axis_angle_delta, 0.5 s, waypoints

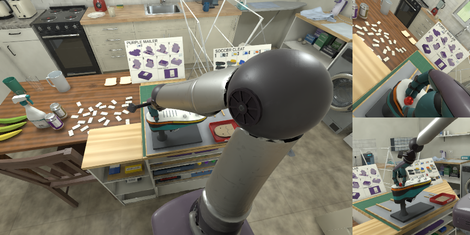R 493 72 230, -1 -1 -100, 100 8 -1, 21, tips 15 29 124, 23 65 125, 7 65 126, -10 40 66, -22 39 59. Base. Camera 15 130 770, 62 -21 -76, -31 -95 0

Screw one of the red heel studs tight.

position: 0.2 -0.1 0.2; rotation: 0.01 0.00 1.00 41.3; gripper: 2.1; thumb: 0.0 0.0 0.0; index: 0.0 0.0 0.0; middle: 0.0 0.0 0.0; ring: 0.0 0.0 0.0; little: 0.0 0.0 -0.1
base: 0.0 0.0 0.0
